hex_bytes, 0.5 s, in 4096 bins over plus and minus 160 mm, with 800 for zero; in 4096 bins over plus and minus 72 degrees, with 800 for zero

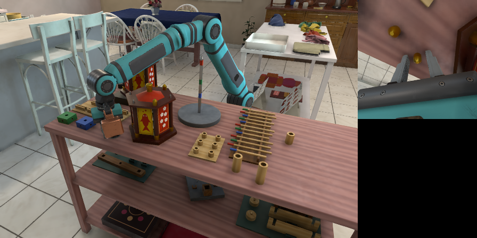R -280 562 824, 0 100 0, 93 0 36, 36. Camera 1336, 0 51 86, 100 0 0

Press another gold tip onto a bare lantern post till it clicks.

7FA7FC7DB800800800FFF
